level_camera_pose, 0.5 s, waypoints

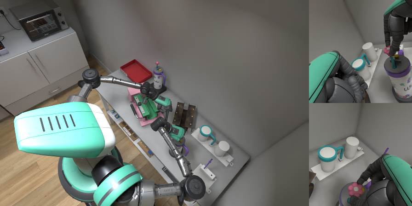R 154 972 485, 13 93 34, 93 0 -36, 13, tips 15 26 124, 15 65 125, 7 45 63, -11 43 56, -22 41 51. L 85 957 601, 18 94 -29, -95 24 18, 0, tips 21 -44 80, 17 -47 124, 6 -43 74, -10 -40 66, -22 -39 60. Base. Camera 1265, 1 81 59, 100 -1 0
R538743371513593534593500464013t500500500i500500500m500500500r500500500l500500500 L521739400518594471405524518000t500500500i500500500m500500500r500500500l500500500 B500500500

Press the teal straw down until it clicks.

R538745371513593534593500464000t501511497i502490497 Lt500500501i500500501l500499500
